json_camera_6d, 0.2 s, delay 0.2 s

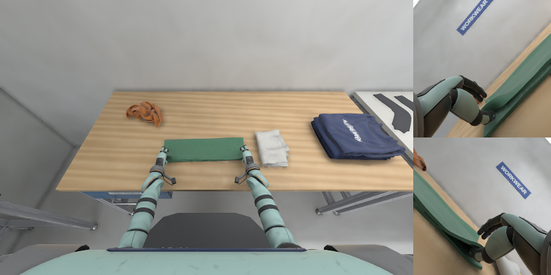R 190 85 809, -4 -9 100, -6 -99 -9, 30, tips 13 18 104, 18 61 105, 4 61 105. L -212 92 804, 1 -9 100, 0 100 9, 30, tips 13 -18 104, 18 -61 105, 4 -61 105. Base. Head 0 53. Camera 1529, 0 -60 -80
{"right": {"position": [0.190, 0.085, 0.809], "rotation": [-0.997, 0.060, -0.038, -0.057, -0.994, -0.089], "gripper": 0.030, "thumb": [0.013, 0.018, 0.104], "index": [0.018, 0.061, 0.105], "middle": [0.004, 0.061, 0.105]}, "left": {"position": [-0.212, 0.092, 0.804], "rotation": [1.000, -0.003, -0.007, 0.004, 0.996, 0.089], "gripper": 0.030, "thumb": [0.013, -0.018, 0.104], "index": [0.018, -0.061, 0.105], "middle": [0.004, -0.061, 0.105]}, "base": [0.000, 0.000, 0.000], "head": [0.000, 0.920]}

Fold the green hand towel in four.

{"right": {"position": [0.190, 0.087, 0.808], "rotation": [-0.997, 0.060, -0.038, -0.056, -0.994, -0.089], "gripper": 0.031, "thumb": [0.012, 0.018, 0.105], "index": [0.018, 0.061, 0.105], "middle": [0.003, 0.061, 0.105]}, "left": {"position": [-0.212, 0.094, 0.803], "rotation": [1.000, -0.003, -0.007, 0.003, 0.996, 0.088], "gripper": 0.031, "thumb": [0.013, -0.017, 0.105], "index": [0.018, -0.061, 0.105], "middle": [0.004, -0.061, 0.105]}, "base": [0.000, 0.000, 0.000], "head": [0.000, 0.920]}
